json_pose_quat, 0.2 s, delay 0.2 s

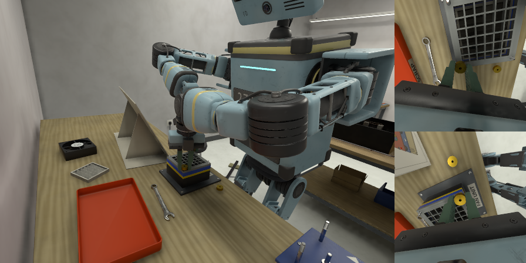R 276 -112 91, 0 0 -100, -100 5 0, 22. L 365 7 92, 0 0 -100, -97 25 0, 22. Base. Camera 621 542 432, -45 -82 -34, -89 46 8
{"right": {"position": [0.276, -0.112, 0.091], "rotation": [0.002, 0.690, -0.724, 0.001], "gripper": 0.022}, "left": {"position": [0.365, 0.007, 0.092], "rotation": [0.001, 0.613, -0.790, 0.001], "gripper": 0.022}, "base": [0.000, 0.000, 0.000]}

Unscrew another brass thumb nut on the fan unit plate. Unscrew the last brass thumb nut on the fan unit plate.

{"right": {"rotation": [0.002, 0.581, -0.814, 0.001], "gripper": 0.037}, "left": {"rotation": [0.000, 0.496, -0.868, 0.001], "gripper": 0.032}}
